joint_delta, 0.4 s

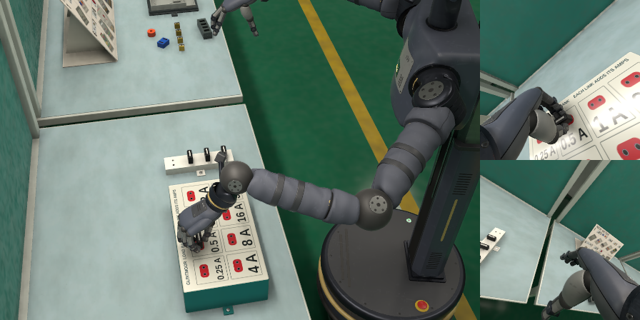R joints 92 30 -64 96 -119 98 -124, 595 -115 296, 0 0 -100, 100 0 0, 96, tips 15 -12 123, 21 106 124, 4 106 125, -13 107 122, -28 104 102. L joints 57 56 -39 72 52 -74 20, 635 504 112, -6 1 -100, -96 -28 5, 13, tips 14 -31 124, 21 -59 126, 4 -59 126, -12 -52 122, -27 -53 109. Torso joints 682. Camera 461 1414 1279, 6 -71 -70, -100 -8 0

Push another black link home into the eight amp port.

R500501500500500500500500 L528494501512496463507523t500510500i500487499m500488500r500481500l499483500
